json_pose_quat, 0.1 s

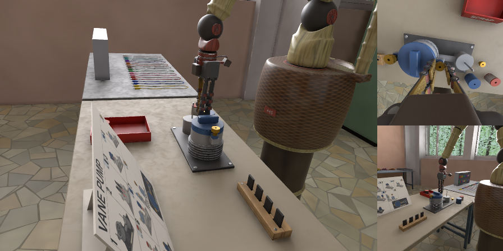R 515 -59 154, 0 0 -100, -11 -99 0, 24. Base. Camera 1084 655 515, -53 -73 -43, -83 56 7
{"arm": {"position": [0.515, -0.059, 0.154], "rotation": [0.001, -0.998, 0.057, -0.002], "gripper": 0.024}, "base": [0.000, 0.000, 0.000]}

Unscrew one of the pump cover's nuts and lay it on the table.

{"arm": {"position": [0.516, -0.059, 0.153], "rotation": [0.000, -0.977, -0.213, -0.005], "gripper": 0.000}}
